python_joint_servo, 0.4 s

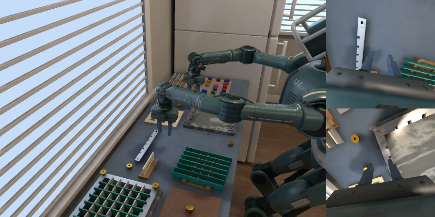R joints 90 26 -89 61 -91 91 -46, 593 -187 80, 0 0 -100, -99 14 0, 40. L joints 95 19 -103 44 102 -86 -67, 630 206 79, 0 1 -100, -100 2 0, 36. Torso joints 287. Base. Camera 298 1168 799, 29 -81 -51, -95 -32 -1
right.servo_j([1.571, 0.446, -1.548, 1.065, -1.580, 1.595, -0.809])
right.gripper.move(0.040)
left.servo_j([1.665, 0.328, -1.802, 0.770, 1.772, -1.498, -1.165])
left.gripper.move(0.036)
torso.move(0.287)
base.move(0.000, 0.000, 0.000)

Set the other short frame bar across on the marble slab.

right.servo_j([1.569, 0.438, -1.549, 1.049, -1.581, 1.593, -0.813])
left.servo_j([1.658, 0.318, -1.801, 0.745, 1.774, -1.499, -1.180])
base.move(0.010, 0.005, 0.000)
